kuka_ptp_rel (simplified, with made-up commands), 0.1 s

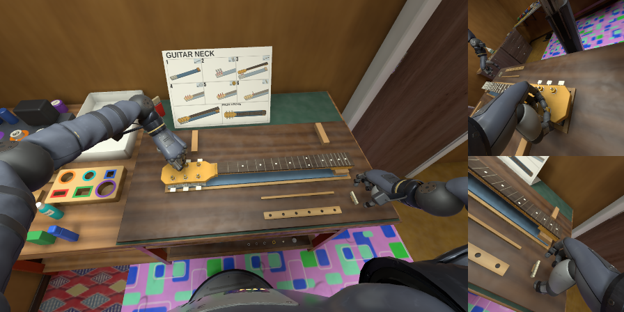R joints -22 111 -42 123 154 27 -47, 333 -457 906, 0 0 -100, 100 -9 0, 36, tips 15 11 125, 15 82 126, 6 43 74, -10 40 66, -22 39 60. L joints 73 22 -94 54 120 -86 -115, 530 129 906, -2 -2 -100, 78 63 -3, 2, tips 18 -34 107, 19 -56 108, 7 -45 63, -10 -43 56, -22 -42 51. Torso joints 790. Base. Head -9 54. Camera 122 -12 1493, 58 -9 -81, -16 -99 0

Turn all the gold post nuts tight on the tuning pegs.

R: GRIP(36.4)
L: PTP_REL {A1 0.00, A2 0.02, A3 0.00, A4 0.05, A5 0.00, A6 0.01, A7 0.02}
L: GRIP(0.0)
L: SET_thumb({thumb_x 0.0, thumb_y 6.0, thumb_z 3.0})
L: SET_index({index_x -0.8, index_y -6.0, index_z 3.0})
